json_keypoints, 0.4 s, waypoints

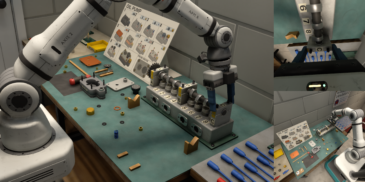R 638 -233 139, 0 -24 -97, 100 1 0, 75. Base. Camera -135 -857 709, 50 72 -48, 83 -56 1
{"arm": {"points": [637.4, -203.4, 255.7, 590.0, -233.3, 139.4, 685.4, -232.1, 139.3]}, "base": [0.0, 0.0, 0.000]}

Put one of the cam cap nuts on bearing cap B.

{"arm": {"points": [637.0, -203.4, 256.3, 584.0, -233.3, 139.9, 691.1, -231.9, 140.0]}, "base": [0.1, 0.0, 0.000]}
